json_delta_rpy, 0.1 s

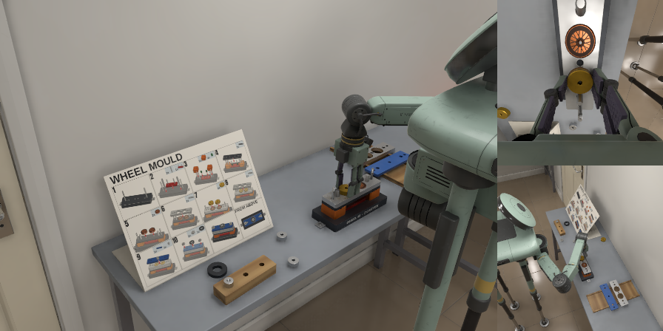R 524 -71 101, 0 0 -100, -100 -1 0, 42. Base. Camera -223 896 865, 67 -54 -50, -62 -78 0

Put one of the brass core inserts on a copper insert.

{"arm": {"position": {"x": 0.0, "y": 0.0, "z": -1.1}, "grip": 0.48}}
